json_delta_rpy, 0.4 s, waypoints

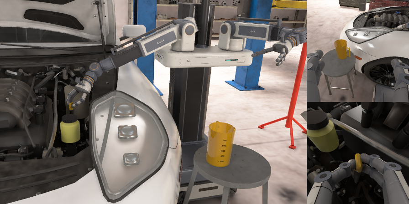R 202 -835 750, 51 -58 -63, -70 -71 8, 4, tips 0 -10 144, 12 11 146, -12 12 146. L 520 87 1051, 20 -89 -42, -97 -22 1, 126, tips 0 75 145, 12 -74 147, -12 -74 147. Camera 1716 -826 1330, -90 26 -35, 27 96 4

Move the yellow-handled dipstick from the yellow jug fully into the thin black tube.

{"right": {"position": {"x": 0.4, "y": 0.3, "z": -1.5}, "rotation": {"roll": 0.8, "pitch": 0.3, "yaw": 0.4}, "grip": 0.00, "thumb": {"thumb_x": 0.0, "thumb_y": 19.6, "thumb_z": -10.7}, "index": {"index_x": 0.0, "index_y": -16.3, "index_z": -7.0}, "middle": {"middle_x": 0.0, "middle_y": -17.4, "middle_z": -7.1}}, "left": {"position": {"x": 0.4, "y": -2.4, "z": 0.3}, "rotation": {"roll": 0.1, "pitch": 0.0, "yaw": 0.0}}}
